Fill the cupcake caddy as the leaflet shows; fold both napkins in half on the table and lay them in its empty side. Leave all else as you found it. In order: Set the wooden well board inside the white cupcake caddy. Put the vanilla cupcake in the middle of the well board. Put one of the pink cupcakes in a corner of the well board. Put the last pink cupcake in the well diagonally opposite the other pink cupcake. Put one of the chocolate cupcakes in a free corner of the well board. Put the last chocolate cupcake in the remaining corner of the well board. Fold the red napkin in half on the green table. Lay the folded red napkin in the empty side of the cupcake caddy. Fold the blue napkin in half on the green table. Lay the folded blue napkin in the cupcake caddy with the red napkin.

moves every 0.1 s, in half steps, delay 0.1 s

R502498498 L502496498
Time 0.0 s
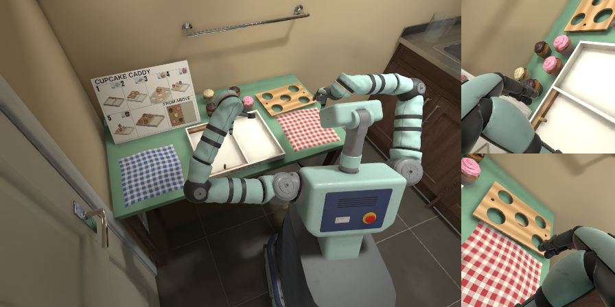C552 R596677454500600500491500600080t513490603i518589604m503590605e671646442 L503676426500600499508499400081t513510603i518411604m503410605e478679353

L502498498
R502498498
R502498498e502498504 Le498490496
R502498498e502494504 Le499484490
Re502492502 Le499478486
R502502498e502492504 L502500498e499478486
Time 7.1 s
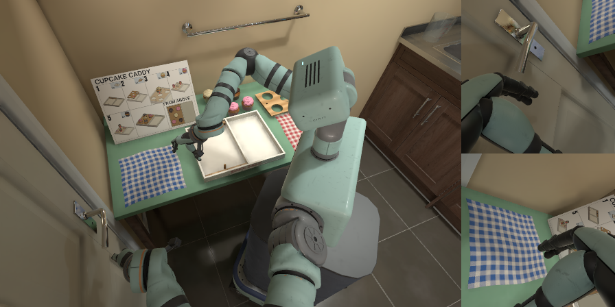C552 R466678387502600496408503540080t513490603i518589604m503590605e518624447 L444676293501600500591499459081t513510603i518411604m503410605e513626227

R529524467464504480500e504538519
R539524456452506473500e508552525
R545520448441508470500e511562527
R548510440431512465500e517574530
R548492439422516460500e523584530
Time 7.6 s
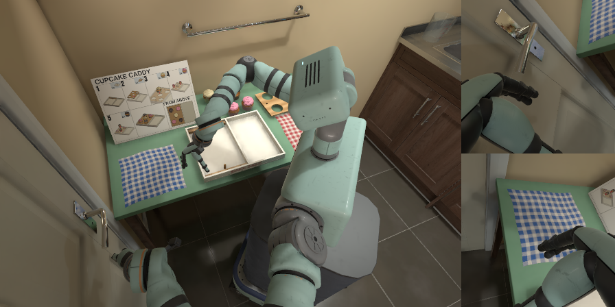C552 R476685374523586455416541535080t513490603i518589604m503590605e520638453 L444677293501600500591499459081t513510603i518411604m503410605e513626227

R546472440412522455500e533592533
R537450451403530448500e543600532
R521424474395538443500e557604532
R502406504390544439500e569608529
R480398544386550434500e582608524
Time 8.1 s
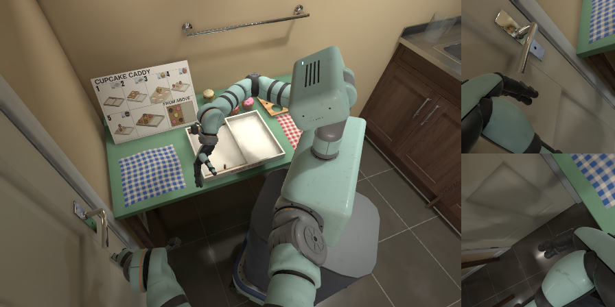C552 R484669360524505403453588493080t513490603i518589604m503590605e533664462 L444676293501600500591499459081t513510603i518411604m503410605e513626227

R457404592383558428500e595606519
R443422643379562424500e609602513
R439454693375564419500e622596504
R447498732375566419500e629584495
R470548756377566419500e638572488
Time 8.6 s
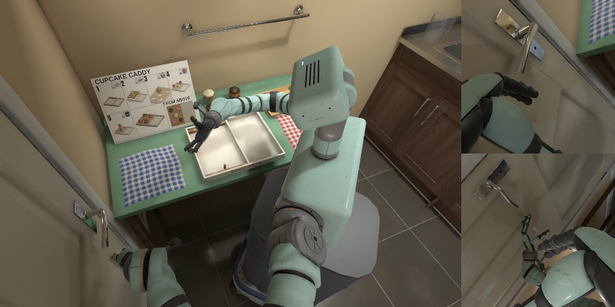C552 R468647398447426459484556419080t513490603i518589604m503590605e563687466 L444676294501600500591499459081t513510603i518411604m503410605e513626227

R503596768375568421500e643560480
R546634762379568426500
R591662740383568428500
R630670708386568432500e639510462
R665660681385572440500
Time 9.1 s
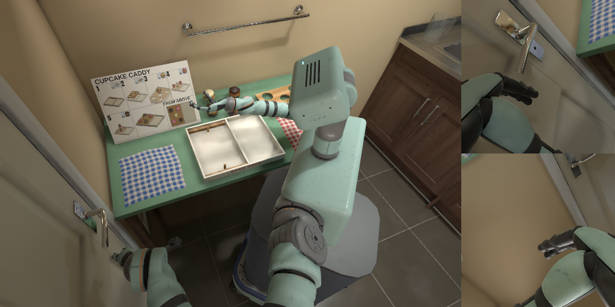C552 R477682470420498560441480422080t513490603i518589604m503590605e602695461 L444676294501600500591499459081t513510603i518411604m503410605e513626227

R693626662384578454500
R701576643392586471500e597484459
R697534616403590484500e576488459
R690510585416586494500e566484462
R681492556430582497500e560480466
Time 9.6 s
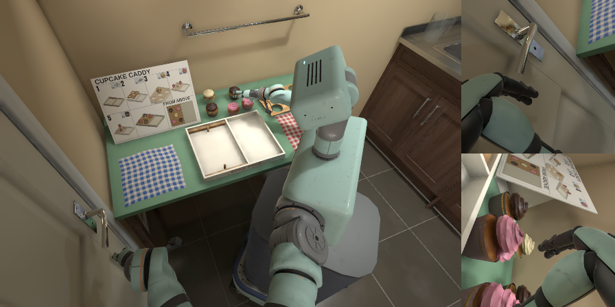C552 R530709508479582553407466515080t513490603i518589604m503590605e629689451 L444676294501600500591499459081t513510603i518411604m503410605e513626228

R667480535440576500500e553476469
R651472519450568501500e549472473
R632466507460560500500e543472476
R610464501470552501500e534476479
R591466497476542500500e530476483
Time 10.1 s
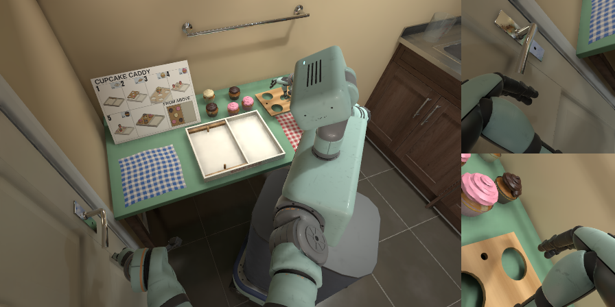C552 R572704513499599513438489578080t513490603i518589604m503590605e641682443 L444676294501600499591499459081t513510603i518411604m503410605e513626228

R573470495482532500500e523476488
R553474493488524501500e519482490
R535482495492518499500e511490495
R516490498
hold
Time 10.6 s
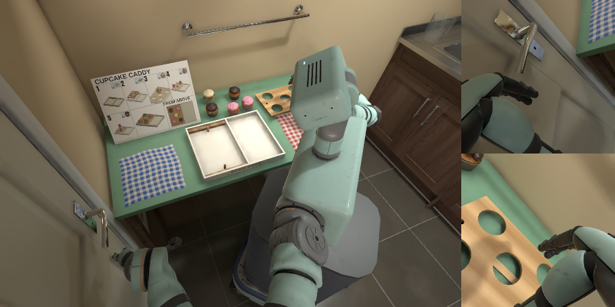C552 R586698512499600501458499591080t513490603i518589604m503590605e645678441 L444676294501600499591499459081t513510603i518411604m503410605e513626228

hold
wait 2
R502496498
R502494498
hold
hold
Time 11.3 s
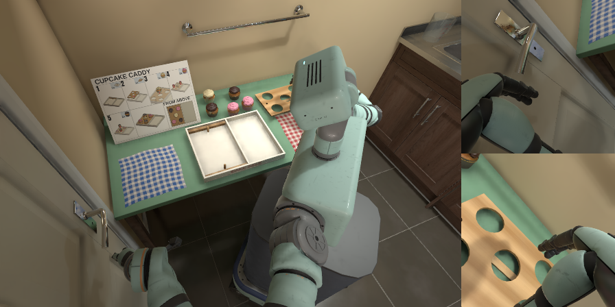C552 R587698512500600500459500591080t513490603i518589604m503590605e646678441 L444676294501600499591499459081t513510603i518411604m503410605e513626228

hold
R498524498t500505501i500495501m500495500
R495550493
R493552493t500504501i500495501m500495500
R495542493500498498500t500505501m500499500
R498524496t500510501i500494501m500498500
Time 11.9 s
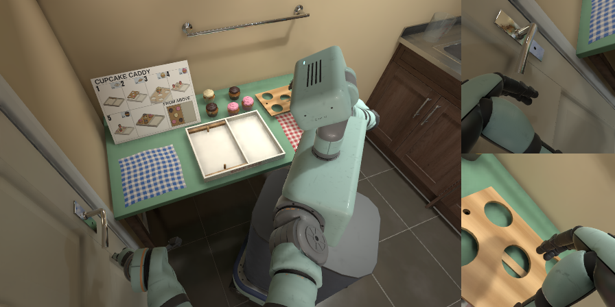C552 R586707511500600500459500591077t513494604i518583605m503584605e644684437 L444676294501600499591499459081t513510603i518411604m503410605e513626228

R500506498t500502500i500499500m500499500
Rt500505500i500497500m500497500
Rt500495499i500502499m500499500
R502502500
R502522500
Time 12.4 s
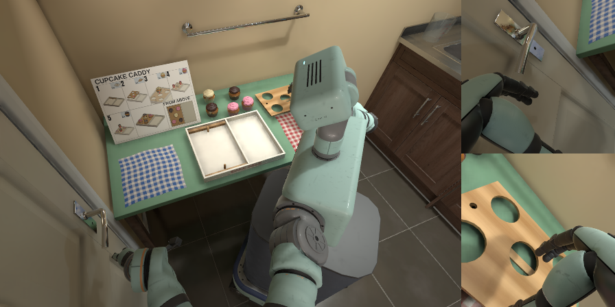C552 R585710510501600500458500591071t513498605i518581605m504582605e643685437 L444676294501600499591499459081t513510603i518411604m503410605e513626228

R500542498t500498500
R500548498i500501500e484532480
R502546498t500503500i500498500m500497500e484532480
R502538500t500506501i500495501m500498500
R500526500t500502500i500498500m500498500
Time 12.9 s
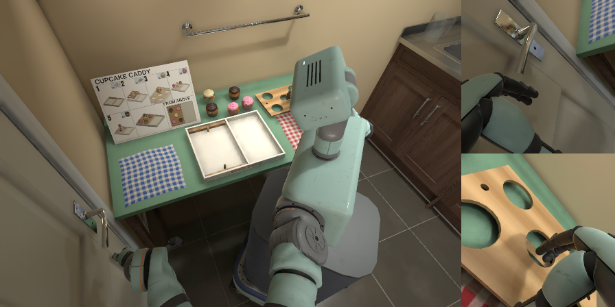C552 R585722510500600500458500591069t513499605i518580605m504581605e640692432 L444676294501600499591499459081t513510603i518411604m503410605e513626228

R500512498t500505500i500496500m500498500
R500502498t500512501i500492501m500495500
Rt500499500i500501500m500499500
Rt500497499i500502499m500498500
Rt500495499i500503499m500495500
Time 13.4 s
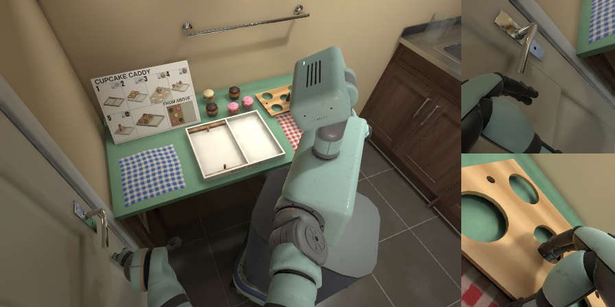C552 R585724510501600500458500591063t513502605i518577606m504578605e639693432 L444676294500600499591499459081t513510603i518411604m503410605e513626228

hold
Rt500501500i500498500m499500500
Rt500516501i500489501m500497500
Rt501531497i499479499m500492499
Rt503540492i499474497m501487498
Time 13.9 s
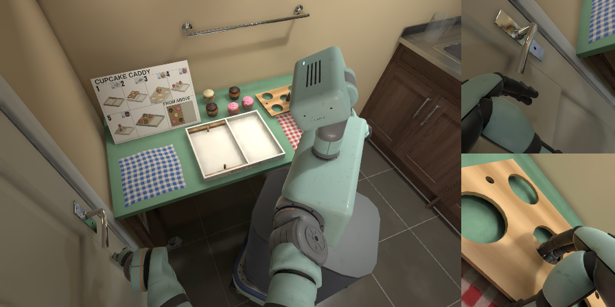C552 R585724510501600500458500591057t513505605i518574606m503575605e639693432 L444676294501600499591499459081t513510603i518411604m503410605e513626228

Rt503537492m500486498
R502496500t503537491i500474496m500484497
R502490500t503532490i500469493m500488498
R502484500m500489498
R500476498
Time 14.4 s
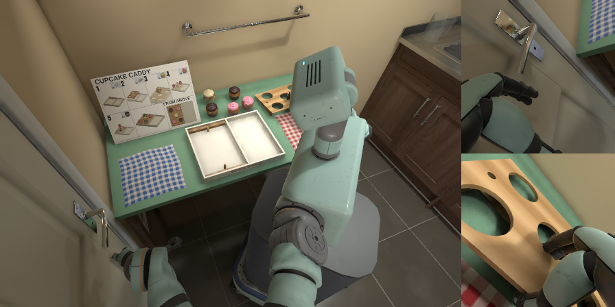C552 R586723510501600500458500591040t513514603i519569605m504565604e640692432 L444676294501600499591499459081t513510603i518411604m503410605e513626228

R500470498i498473494m500491498
R502476500
hold
hold
Ri500474495
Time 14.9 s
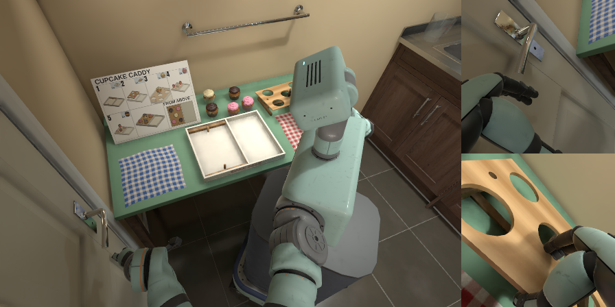C552 R586719510501600500458500591040t513514603i517569604m503565604e641690434 L444676294501600499591499459081t513510603i518411604m503410605e513626228

R500498498
R500508498
R500518500
R502518500
R502514500t502525494i499480497m500494499
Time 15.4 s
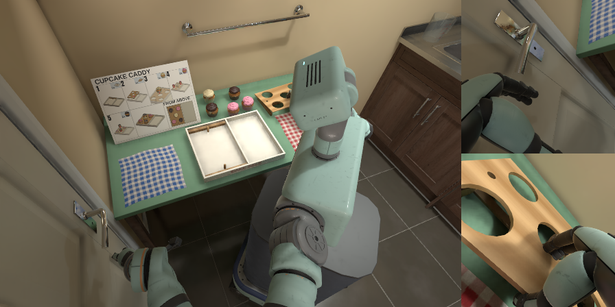C552 R585722510501600500458500591040t513514603i518569604m504565604e640691433 L444676294501600499591499459081t513510603i518411604m503410605e513626228

R502508498t501509499i500493500m500498500
R500500498t500499500i500500501m500501500
Ri500501500m500501500
Rt501500500i500501500m500502500
Rt501500500i500501500m500502500
Rt500495500i500504500m500506500
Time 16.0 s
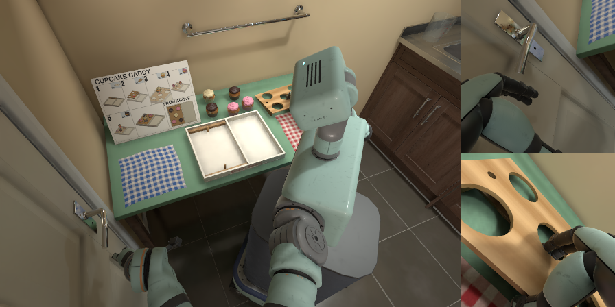C552 R585724510501600500458500591047t513510603i518572605m504567604e639692432 L444676294501600499591499459081t513510603i518411604m503410605e513626228

Rt500488501i500510500m500513500
Rt500486500i500510500m500513500
Rt500489500i500504500m500511500
Rt500498500i500498500m500503500
Rt500502500m500499500
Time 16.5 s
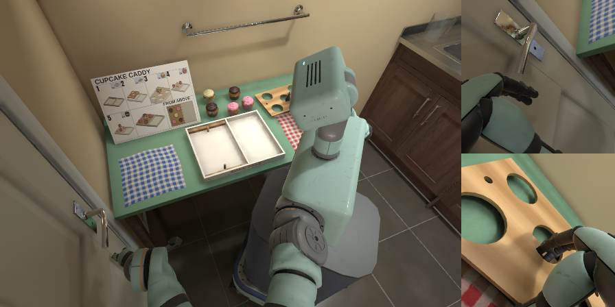C552 R585724510501600500458500591074t513496604i518582605m503583605e640692432 L444676294501600499591499459081t513510603i518411604m503410605e513626228

Rm500497500
hold
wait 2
R502496500500498500500
R502494500500496500500t500505500i500496500m500497500
Rt500507500i500494500m500494500
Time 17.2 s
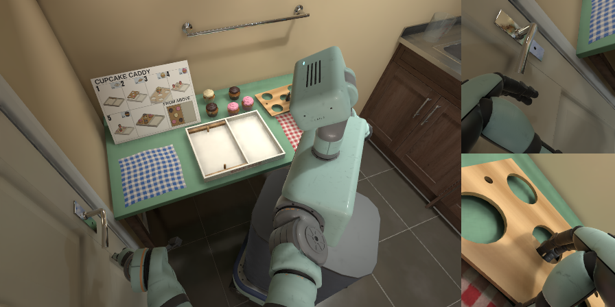C552 R586724510501600500457500590067t513500604i518579605m503579605e640692432 L444676294501600499591499459081t513510603i518411604m503410605e513626228

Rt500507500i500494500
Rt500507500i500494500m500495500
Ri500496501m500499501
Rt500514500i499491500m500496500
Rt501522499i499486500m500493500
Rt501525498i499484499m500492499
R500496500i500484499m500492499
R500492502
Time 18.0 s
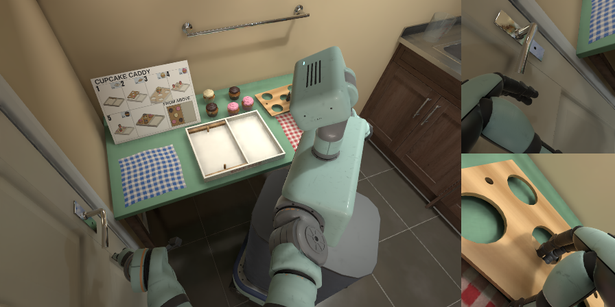C552 R586724510501600500457500590057t513505604i517574605m503575605e640692432 L444676294501600499591499459081t513510603i518411604m503410605e513626228

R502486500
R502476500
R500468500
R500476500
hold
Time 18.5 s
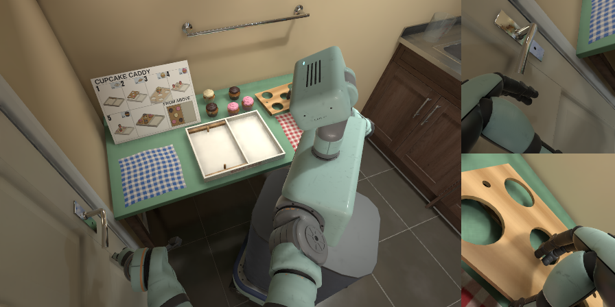C552 R586719511501600500457500590049t513510605i518570605m503573605e641690434 L444676294500600499591499459081t513510603i518411604m503410605e513626228

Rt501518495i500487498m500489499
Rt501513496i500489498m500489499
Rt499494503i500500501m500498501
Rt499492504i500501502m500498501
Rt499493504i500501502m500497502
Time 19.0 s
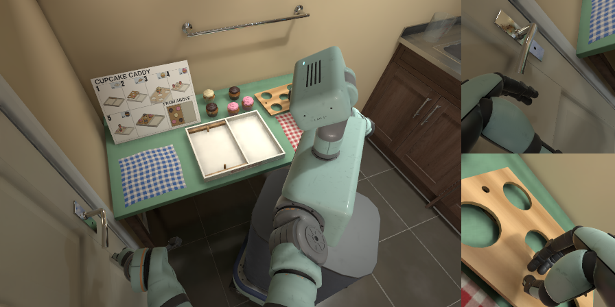C552 R585719511501600500457500590017t513528603i518555605m503561605e641689434 L444676294501600499591499459081t513510603i518411604m503410605e513626228

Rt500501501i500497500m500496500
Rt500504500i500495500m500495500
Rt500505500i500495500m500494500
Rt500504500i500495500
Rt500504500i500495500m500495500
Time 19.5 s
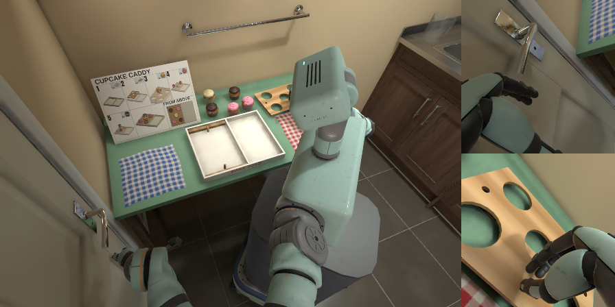C552 R585719511501600500457500590007t513531605i518549605m503553606e641689434 L444676294501600499591499459081t513510603i518411604m503410605e513626228

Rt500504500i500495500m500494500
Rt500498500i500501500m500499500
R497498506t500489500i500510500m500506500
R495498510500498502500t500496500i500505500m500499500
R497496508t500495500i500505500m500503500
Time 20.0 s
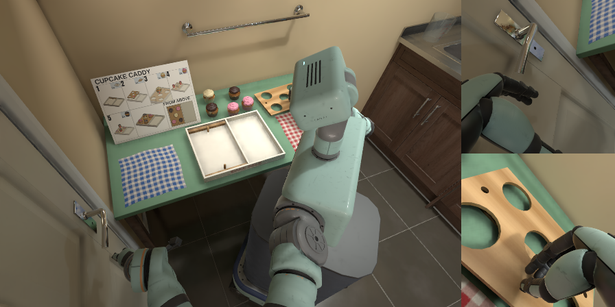C552 R585719512500600500456500590012t513527605i518552606m503552606e641689435 L444676294501600499591499459081t513510603i518411604m503410605e513626228

Rt500492500i500507500m500507500
Rt500486500i500513500m500514500
Rt500483500i500517500m500516500
Rt500482500i500518500m500517500
Rt500482500i500518500m500517500
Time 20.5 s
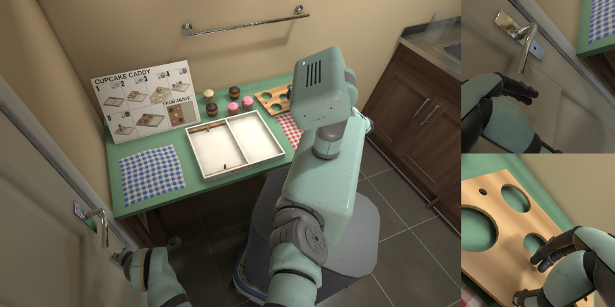C552 R585718512500600500456500590047t513510605i518570606m503569606e641689436 L444676294501600499591499459081t513510603i518411604m503410605e513626228

hold
Rm500507499
hold
R500500500
R500510500
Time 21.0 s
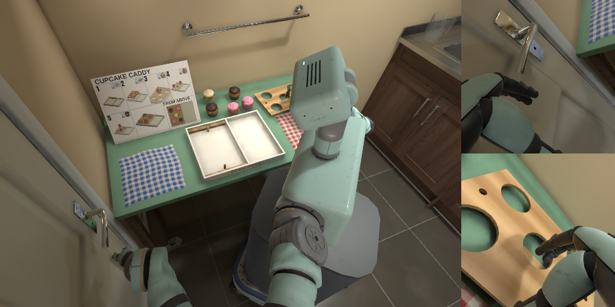C552 R585719512500600500456500590072t513497605i518582606m503582605e641689435 L444676294501600499591499459081t513510603i518411604m503410605e513626228

R502522498t500501499i500499499m500498500
R502522498t500502500i500499500
R502516500t500511501i500494501m500495500
R500510500t500501500i500499500m500499500
R500502500
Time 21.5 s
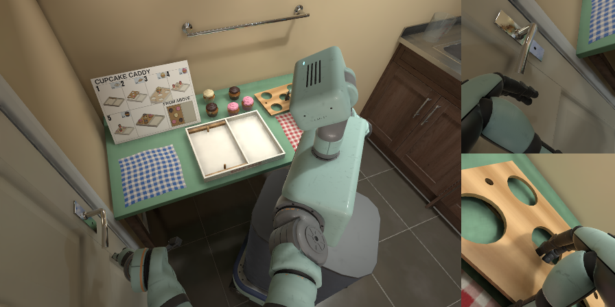C552 R585724512500600500456500590062t513503605i518578606m503578605e639692434 L444676294501600499591499459081t513510603i518411604m503410605e513626228

Rt500496499
Rt500501500i500499500m500497501
Rt500505500i500495500m500495500
Rm500495500
Rt500504500i500496500m500495500
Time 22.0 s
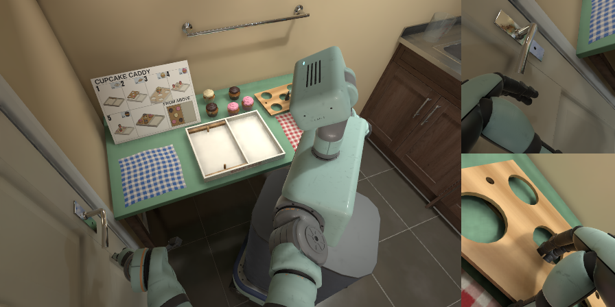C552 R585724512500600500456500590059t513503605i518575605m503575605e639692434 L444676294501600499591499459081t513510603i518411604m503410605e513626228

Rt499500500i500501500m500499500
Rt500510500i500494500m500497500
Rt501522499i500487500m500493499
Rt502531496i499481499m500490499
hold
R500494500t502530495i499481498m500488498
R500488500
R502484498
R502482498
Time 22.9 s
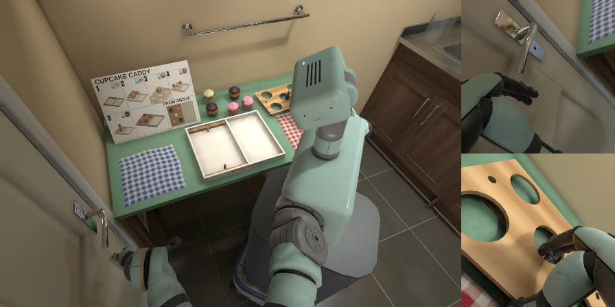C552 R585723512500600500456500590056t513505605i517574605m503574605e639691434 L444676294501600499591499459081t513510603i518411604m503410605e513626228

R502478498
R500476500
R500482500
hold
hold
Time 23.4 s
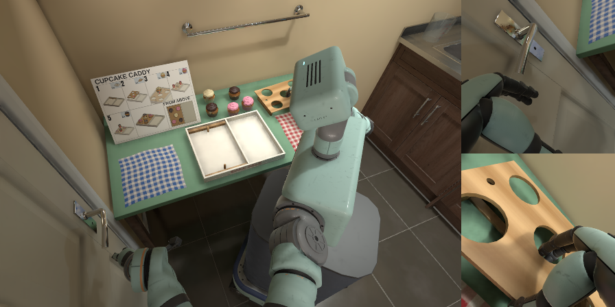C552 R585719512500600500456500590056t513505605i517574605m503574605e641689436 L444676294501600499591499459081t513510603i518411604m503410605e513626228

R502468500
R500434498t502530493i500476497m500492499
R496412496502498500500e516458526
R489408489500494500500e515454528
R467432471500482500500
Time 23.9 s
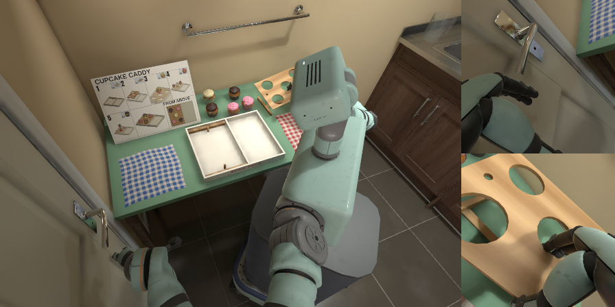C552 R584707512500600500456500590046t512509605i518570605m503565604e643683439 L444676294500600499591499459081t513510603i518411604m503410605e513626228

R445464450500470500500t504532493i499479497m500495500
R434482441500466502500
R434492441498464502500
R432498441498464500500e486504519
R432498441498464502500
